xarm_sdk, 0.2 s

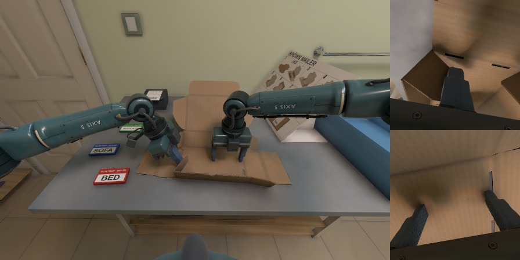R 476 -112 15, 1 0 -100, -3 -100 0, 84. L 441 50 40, -4 -42 -91, 100 -9 0, 0. Base. Head 0 38. Camera 114 0 416, 79 0 -61, 0 -100 0
right.set_servo_cartesian([475.7, -112.1, 14.8, 179.9, -0.8, -1.9])
right.set_gripper_position(648)
left.set_servo_cartesian([440.9, 50.0, 40.1, -179.8, 24.7, 84.8])
left.set_gripper_position(0)
base.move(0.0, 0.0, 0.0)
head.move(0.0, 37.7)

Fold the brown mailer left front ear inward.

right.set_servo_cartesian([472.4, -114.4, 0.2, 179.0, -0.2, -1.2])
right.set_gripper_position(651)
left.set_servo_cartesian([443.4, 73.7, 41.0, -179.8, 24.9, 84.9])
left.set_gripper_position(2)
base.move(-0.1, 0.0, 0.0)
